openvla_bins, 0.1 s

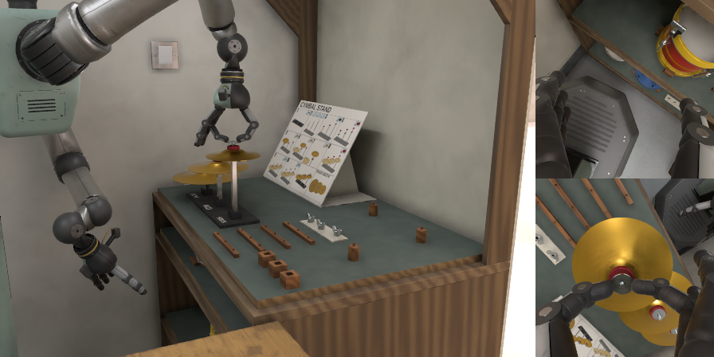R -91 -92 1312, -2 99 12, -99 -3 11, 18, tips 0 -21 129, 23 82 143, 0 15 131, -23 83 143. L -390 283 1388, 37 70 60, 81 7 -58, 126, tips 0 76 145, 23 -74 147, 0 -74 147, -23 -74 147. Base. Camera 1254, -1 -97 -24

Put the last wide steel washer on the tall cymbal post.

128 131 128 128 128 128 7 128 128 128 128 128 128 128 129 128 128 127 128 128 128 128 128 128 128 255 128 128 128 128 128 128 128 128 128 128 128 128 128 128 128
